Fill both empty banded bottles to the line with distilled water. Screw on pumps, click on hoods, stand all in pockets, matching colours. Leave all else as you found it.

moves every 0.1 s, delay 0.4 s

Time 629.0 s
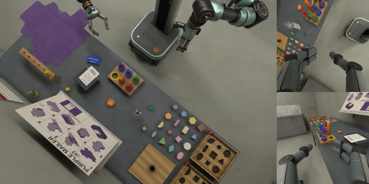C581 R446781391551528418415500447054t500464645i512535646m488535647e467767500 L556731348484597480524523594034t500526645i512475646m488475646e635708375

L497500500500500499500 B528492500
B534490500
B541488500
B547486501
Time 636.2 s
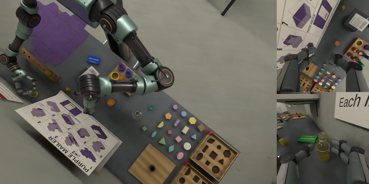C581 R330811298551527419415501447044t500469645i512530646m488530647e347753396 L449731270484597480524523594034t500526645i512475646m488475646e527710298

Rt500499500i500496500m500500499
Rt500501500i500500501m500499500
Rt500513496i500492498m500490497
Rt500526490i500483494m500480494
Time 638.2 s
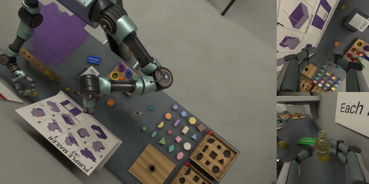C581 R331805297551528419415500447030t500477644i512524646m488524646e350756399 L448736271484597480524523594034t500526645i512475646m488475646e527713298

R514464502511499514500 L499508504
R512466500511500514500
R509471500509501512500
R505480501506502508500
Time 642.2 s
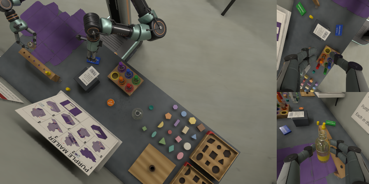C581 R342777364535563431417486446030t500477644i512524646m488523646e368763465 L445746338484597480524524594034t500526645i512475646m488475646e522728365

hold
L496503499500500502500
L490508496501501504500
L479516492501501506500
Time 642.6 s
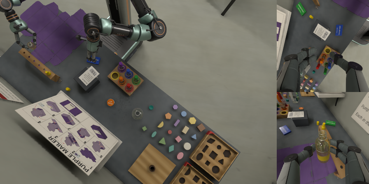C581 R342777364535563431417486446030t500477644i512524646m488523646e368763465 L445746338484597480524524594034t500526645i512475646m488475646e522728365

L470523489502501509500
L462528487502501510500
Rt500528488 L459530486502501509500
L456530487502501507500
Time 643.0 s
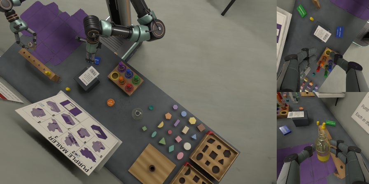C581 R342777364535563431417486446030t500477644i512524646m488523646e368763465 L441750336479596481523524594034t500526645i512475646m488475646e518735367

L454529488502500505500
L452527490503500502500
L450526491503499500500
L449523493503499497500
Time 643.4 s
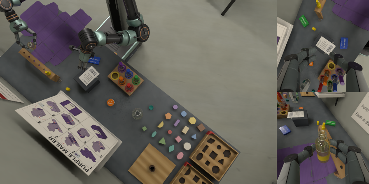C581 R342777364535563431417486446030t500476644i512524646m488523646e369763465 L424762329467593485522523595034t500526645i512475646m488475646e496754375

L447521495504500494500
L447518498504500491500
L445516500504500488500
L447513503504500488500
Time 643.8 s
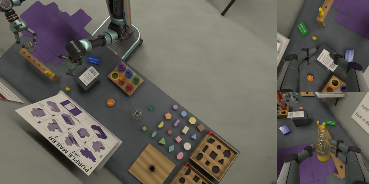C581 R342777364535563431417486446030t500476644i512524646m488523646e369763465 L407772325466593489521519596034t500526645i512475646m488475646e475760381

L450511504503500488500
L457510505502500489500
L460509506501500490500
L467509507501500492500
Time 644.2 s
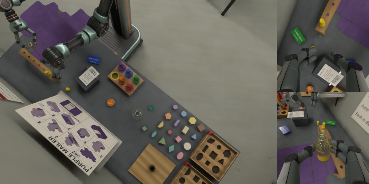C581 R341777364535563431417486446030t500476644i512524646m488523646e369763465 L382781325482598497524507597034t500526645i512475646m488475646e441751384

L476507508500501494500
L486504507499501496500
L494502504
hold
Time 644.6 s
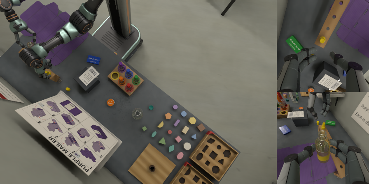C581 R341777365535563431417486446030t500476644i512524646m488523646e369763465 L365786327497600500525500597034t500526645i512475646m488475646e425736381

hold
hold
hold
hold
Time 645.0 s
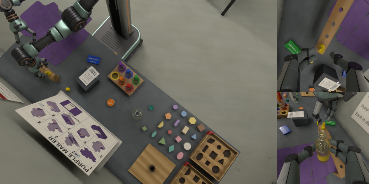C581 R341777365535563431417486446030t500476644i512524646m488523646e369763465 L361787328501600500526500597034t500526645i512475646m488475646e422730380

hold
hold
hold
hold
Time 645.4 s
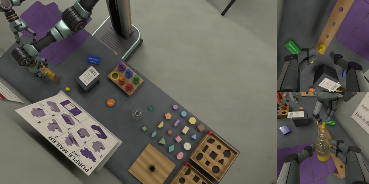C581 R341777365535563431417486446030t500476644i512524646m488523646e369763465 L361787328500600500526500597034t500526645i512475646m488475646e422731380

hold
hold
hold
hold
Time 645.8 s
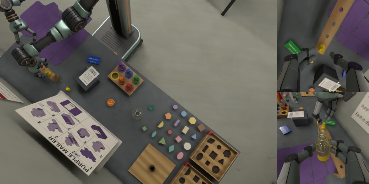C581 R341777365535563431417486446030t500476644i512524646m488523646e369763465 L361787328500600500526500597034t500526645i512475646m488475646e422731380

hold
L501505501
L500512501
L500521501
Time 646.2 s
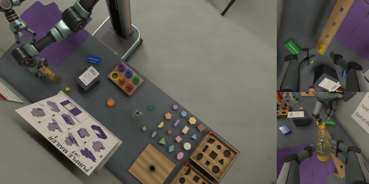C581 R341777365535563431417486446030t500476644i512524646m488523646e369763465 L361787328500600500526500597034t500526645i512475646m488475646e422731380

L500526501t500496500i500503500m500504500
L501523501t500495500i500504500m500505500
L502515501t500495500i500504500
L502506501t500495500i500504500m500505500
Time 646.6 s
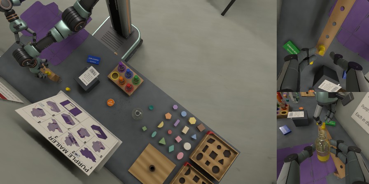C581 R341777365535563431417486446030t500476644i512524646m488523646e369763465 L360792328500600500526500597034t500526645i512475646m488475646e422730380

Lt500495500i500504500m500505500
Lt500495500i500504500m500505500
Lt500495500i500504500m500505500
Lt500501500i500504500m500500499
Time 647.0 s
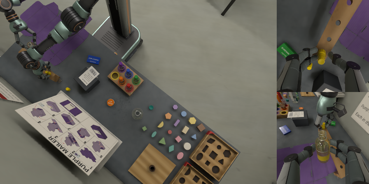C581 R341777364535563431417486446030t500476644i512524646m488523646e369763465 L360800328500600500526500597024t500521645i512479646m488480646e421728378

Lt500501500i500504501
Li500504500m500500499
Li500502500
Lt500488496i500507497m500508498
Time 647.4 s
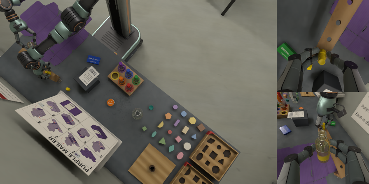C581 R341777365535563431417486446030t500476644i512524646m488523646e369763465 L360800328500600500526500597017t500517646i512483646m488483647e421728378

Lt500480491i500513494m500513495
Lt500483493i500511495m500511496
L503498502t500483492i500513494m500514495
Lt500480490i500515493m500517493
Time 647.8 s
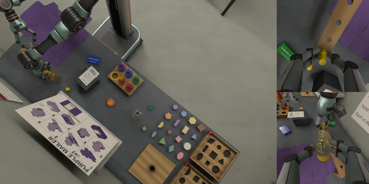C581 R341777365535563431417486446030t500476644i512524646m488523646e369763465 L360800328500600500526500597018t500519646i512486647m488482646e421728378

hold
hold
Lt500481491
hold
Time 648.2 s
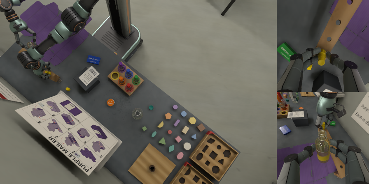C581 R341777365535563431417486446030t500476644i512524646m488523646e369763465 L361800328500600500526500597013t500515645i512487646m488484646e422728378

hold
R499498497499501501500 L502493501
R495496493498501501500 L502487501
R490494485497502502500 L502478501
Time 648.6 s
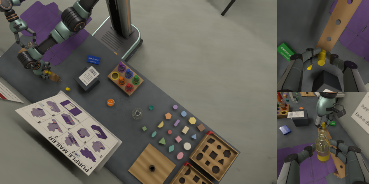C581 R341777365535563431417486446030t500476644i512524646m488523646e369763465 L361800328500600500526500597013t500515645i512487646m488484646e422729379

R485492477496504503500 L501470502501499500500
R481490469494506504500 L501461501
R478488465493507504500t500527489i500475490m500474489 L501456501
R479489468493506504500 L500455501500498501500
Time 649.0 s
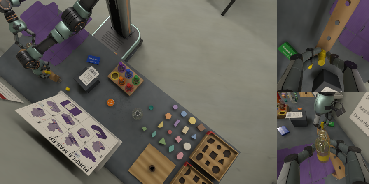C581 R339776361533562429417483447030t500476644i512524646m488523646e367762464 L361795328500600500526500597013t500515645i512487646m488484646e422730379

R482489473494505504500 L498455502501496502500i500514494
R488492482496504503500 L495460503504491504500
R493493489497503502500 L491466503506486506500
R498496495 L490469503506484507500m500517493
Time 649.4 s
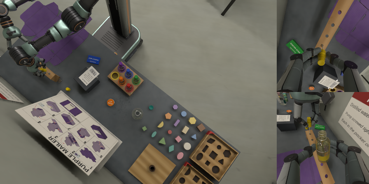C581 R330772347524557421414475456030t500476645i512523646m488523646e364757456 L360779328499600500524500597013t500515645i512487646m488484646e421729380

L490470503506484507500
L490470504507484507500
L489470503507484507500
L489469503507484507500
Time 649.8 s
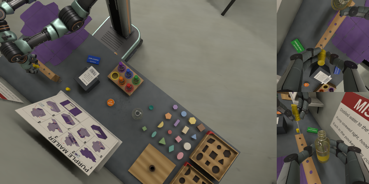C581 R326770341519554418413471461030t500476645i512523646m488523646e362755452 L356764329491599506507495600013t500515645i512487646m488484646e420724377

L488469504507483507500
L488471506507484507500
L486471507507484507500
L486473509507486507500
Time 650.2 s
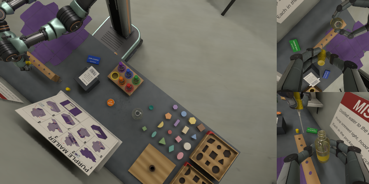C581 R327770341519554418413471461030t500476645i512523646m488523646e362755452 L351752330479597512485485598013t500515645i512487646m488484646e420719374

L486476510507488506500
L490482509506491505500
L494489506504494503500
L498494503
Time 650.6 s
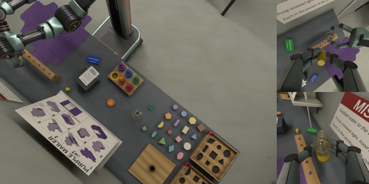C581 R327770341519554418413471461030t500476645i512523646m488523646e362755453 L345741332467593515466473590013t500515645i512487646m488484646e419716373

R501499501
L502499502
hold
hold
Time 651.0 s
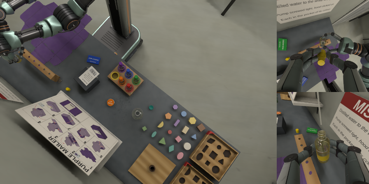C581 R327770341519554418413471461030t500476645i512523646m488523646e362755453 L341736334461591518459466585013t500515645i512487646m488484646e418715373

hold
hold
hold
hold
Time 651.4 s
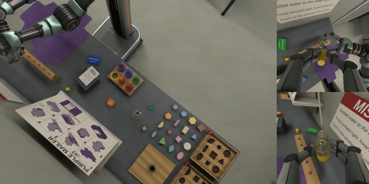C581 R327770341519554418413471461030t500476645i512523646m488523646e362755453 L341736334461591518459466585013t500515645i512487646m488484646e418715373

Lm500518492
hold
hold
hold
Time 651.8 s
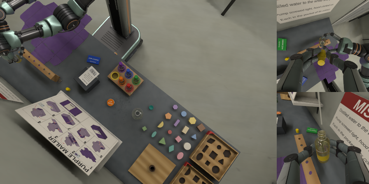C581 R327770341519554418413471461030t500476645i512523646m488523646e362755453 L341736334461591518460466585013t500515645i512487646m488484646e418715373

hold
hold
hold
hold
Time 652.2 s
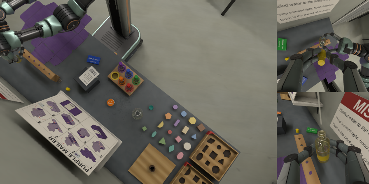C581 R327770341519554418413471461030t500476645i512523646m488523646e362755453 L341736334461591518460466585012t500515645i512487646m488484646e418715373

hold
hold
hold
hold
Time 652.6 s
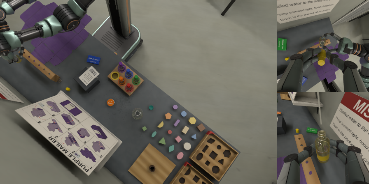C581 R327770341519554418413471461030t500476645i512523646m488523646e362755453 L341736334461591518460466585012t500515645i512487646m488484646e418715373

hold
hold
hold
hold
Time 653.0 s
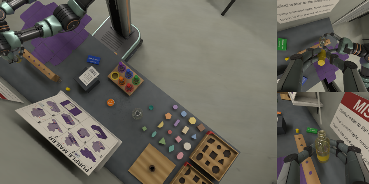C581 R327770341519554418413471461030t500476645i512523646m488523646e362755453 L341736334461591518460466585012t500515645i512487646m488484646e418715373

hold
hold
hold
Lt500482492m500518492
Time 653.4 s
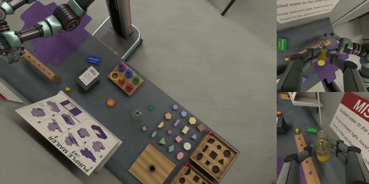C581 R327770341519554418413471461030t500476645i512523646m488523646e362755453 L341736334461591518460466585012t500515645i512487646m488484646e418715373

hold
hold
hold
Rt500529488i500477491m500475490
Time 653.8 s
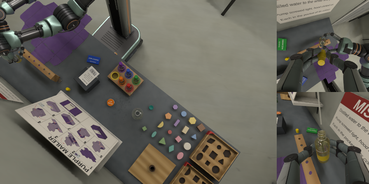C581 R327770341519554418413471461030t500476645i512523646m488523646e362755453 L341736334461591518460466585012t500515645i512487646m488484646e418715373

hold
L501499501
L500502502499500500500
L498506503499500499500
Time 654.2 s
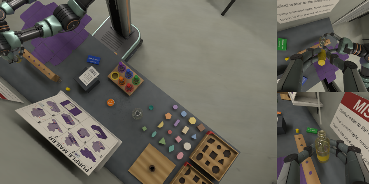C581 R327770341519554418413471461030t500476645i512523646m488523646e362755453 L341736334461591518460466585013t500515645i512487646m488484645e418715373

L497509504
L497509503
L497510503
L496511503
